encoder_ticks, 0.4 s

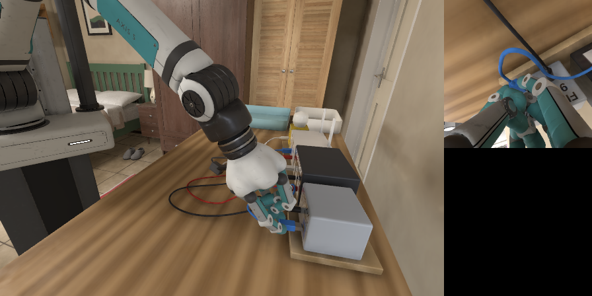R joints -32 38 92 20 21 -32, 644 403 893, 36 37 -86, 58 63 51, 24, tips 0 32 88, 11 -3 149, -3 -12 124, 9 -13 107, -15 -5 150. Torso joints 620. Base. Camera 833 140 1162, -75 52 -40, 57 82 1
1683,2479,3098,2275,2284,1685,24,0,32,88,11,-3,149,-3,-12,124,9,-13,107,-15,-5,150,620,0,0,2048

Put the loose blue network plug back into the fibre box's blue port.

1682,2489,3082,2268,2290,1694,31,0,28,100,-3,-2,142,-13,-18,108,13,-17,93,-3,-5,144,620,0,0,2048
